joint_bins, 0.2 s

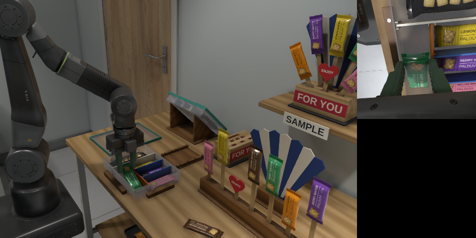R joints 22 11 113 1 56 68, 316 -166 62, -1 3 -100, 100 0 -1, 35. Torso joints 300. Base. Camera -69 -975 628, 54 74 -41, 81 -59 1

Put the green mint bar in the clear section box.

128 131 130 128 123 126 116 128 128 128 128
